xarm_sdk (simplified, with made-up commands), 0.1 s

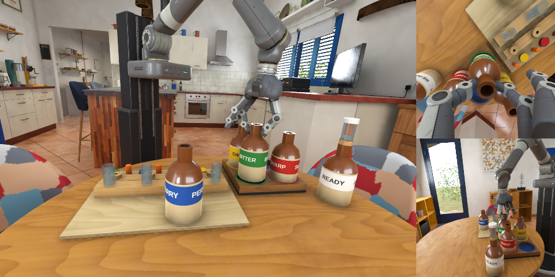R 672 -81 212, -6 -1 -100, -100 -8 6, 29, tips 0 -27 175, 30 94 176, 0 26 177, -30 106 172. Camera 936 -707 348, -58 77 -26, 79 61 5
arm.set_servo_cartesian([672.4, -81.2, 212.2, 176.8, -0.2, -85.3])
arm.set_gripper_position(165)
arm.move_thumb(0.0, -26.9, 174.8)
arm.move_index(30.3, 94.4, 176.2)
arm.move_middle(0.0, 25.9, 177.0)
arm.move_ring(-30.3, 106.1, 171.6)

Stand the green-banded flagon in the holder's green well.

arm.set_servo_cartesian([671.1, -80.4, 203.8, 176.9, -0.3, -85.3])
arm.set_gripper_position(81)
arm.move_thumb(0.0, 11.5, 154.2)
arm.move_index(30.3, 94.0, 176.3)
arm.move_middle(0.0, -30.3, 140.8)
arm.move_ring(-30.3, 107.4, 170.7)
